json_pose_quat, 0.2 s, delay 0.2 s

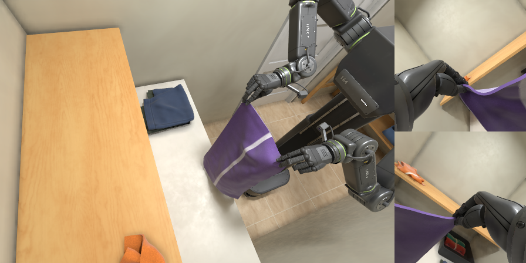R 594 -53 514, 61 9 -79, 79 0 61, 0, tips 10 32 105, 20 40 105, 6 43 107, -8 36 47, -18 35 43. L 594 167 514, 67 -8 -74, -74 -1 -67, 0, tips 12 -34 105, 21 -41 105, 5 -41 105, -8 -36 47, -18 -35 42. Base. Camera 939 224 980, -27 -40 -87, -93 33 14
{"right": {"position": [0.594, -0.053, 0.514], "rotation": [0.198, 0.657, 0.679, 0.260], "gripper": 0.000, "thumb": [0.010, 0.032, 0.105], "index": [0.020, 0.040, 0.105], "middle": [0.006, 0.043, 0.107], "ring": [-0.008, 0.036, 0.047], "little": [-0.018, 0.035, 0.043]}, "left": {"position": [0.594, 0.167, 0.514], "rotation": [0.224, -0.653, 0.666, -0.282], "gripper": 0.000, "thumb": [0.012, -0.034, 0.105], "index": [0.021, -0.041, 0.105], "middle": [0.005, -0.041, 0.105], "ring": [-0.008, -0.036, 0.047], "little": [-0.018, -0.035, 0.042]}, "base": [0.000, 0.000, 0.000]}

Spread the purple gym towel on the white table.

{"right": {"position": [0.598, -0.054, 0.512], "rotation": [0.196, 0.657, 0.680, 0.259], "thumb": [0.020, 0.077, 0.075], "index": [0.013, 0.020, 0.094], "middle": [0.002, 0.019, 0.090], "ring": [-0.008, 0.035, 0.047]}, "left": {"position": [0.597, 0.166, 0.512], "rotation": [0.224, -0.652, 0.667, -0.282], "thumb": [0.020, -0.077, 0.075], "index": [0.011, -0.020, 0.092], "middle": [0.002, -0.020, 0.090], "ring": [-0.008, -0.035, 0.047], "little": [-0.018, -0.034, 0.043]}, "base": [-0.067, 0.011, 0.000]}
